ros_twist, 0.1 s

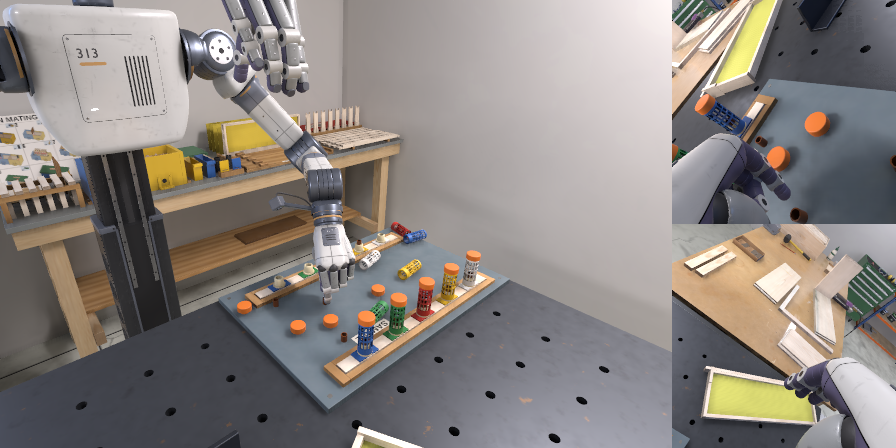R 633 30 1337, 0 0 -100, 100 0 0, 96, tips 15 -12 123, 21 106 124, 4 106 125, -13 107 122, -28 104 102. L 510 213 900, 0 0 -100, -87 50 0, 14, tips 15 -27 124, 15 -68 125, 7 -43 74, -10 -40 66, -21 -39 60. Base. Camera 1039 -214 1378, -69 59 -43, 65 76 1

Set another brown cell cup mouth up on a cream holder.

right_twist: {linear: {x: 0.000, y: 0.000, z: 0.000}, angular: {x: 0.00, y: 0.00, z: 0.00}}
right_gripper: {position: 0.096}
right_thumb: {thumb_x: 0.000, thumb_y: 0.000, thumb_z: 0.000}
right_index: {index_x: 0.000, index_y: 0.000, index_z: 0.000}
right_middle: {middle_x: 0.000, middle_y: 0.000, middle_z: 0.000}
right_ring: {ring_x: 0.000, ring_y: 0.000, ring_z: 0.000}
right_little: {little_x: 0.000, little_y: 0.000, little_z: 0.000}
left_twist: {linear: {x: 0.006, y: -0.001, z: -0.016}, angular: {x: 0.00, y: 0.00, z: 0.00}}
left_gripper: {position: 0.008}
left_thumb: {thumb_x: 0.000, thumb_y: 0.000, thumb_z: 0.000}
left_index: {index_x: 0.000, index_y: 0.018, index_z: 0.001}
left_middle: {middle_x: 0.000, middle_y: 0.000, middle_z: 0.000}
left_ring: {ring_x: 0.000, ring_y: 0.000, ring_z: 0.000}
left_little: {little_x: 0.000, little_y: 0.000, little_z: 0.000}
cmd_vel: {linear: {x: 0.000, y: 0.000}, angular: {z: 0.00}}
